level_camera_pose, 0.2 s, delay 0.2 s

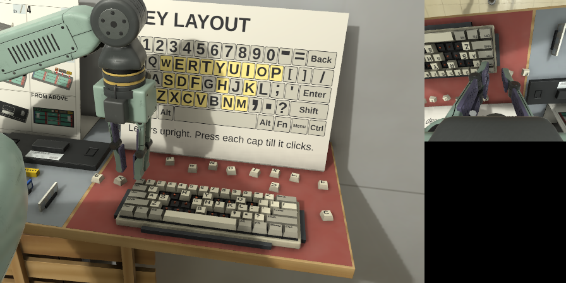R -123 404 613, 1 100 0, -97 0 22, 24. Camera 474, 2 50 86, 100 -4 0
R469601403501600500403500522024

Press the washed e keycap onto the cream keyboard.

R451602408500600500404500527024
